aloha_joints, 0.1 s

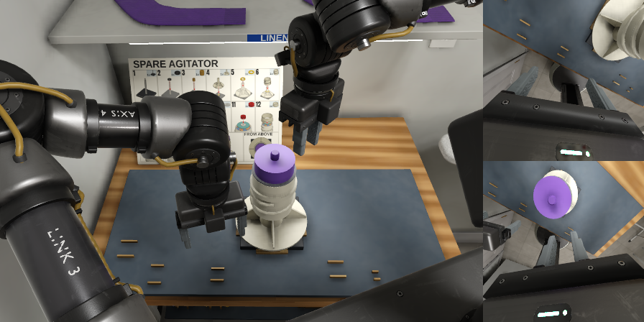R joints 132 7 -108 102 -68 38 -18, 461 -48 332, 0 0 -100, 41 -91 0, 28. L joints 119 21 -113 126 -65 14 8, 420 150 194, 0 0 -100, -9 -100 0, 94. Torso joints 698. Base. Camera 27 221 814, 65 -22 -73, -34 -94 -2
[2.070, 0.370, -1.978, 2.205, -1.128, 0.250, 0.131, 0.85, 2.304, 0.118, -1.890, 1.781, -1.188, 0.663, -0.322, 0.26, 0.698, 0.000, 0.000, 0.000]

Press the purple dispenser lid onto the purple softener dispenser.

[2.070, 0.370, -1.978, 2.206, -1.128, 0.249, 0.132, 0.85, 2.331, 0.225, -1.814, 1.988, -1.193, 0.652, -0.201, 0.26, 0.698, 0.000, 0.000, 0.000]
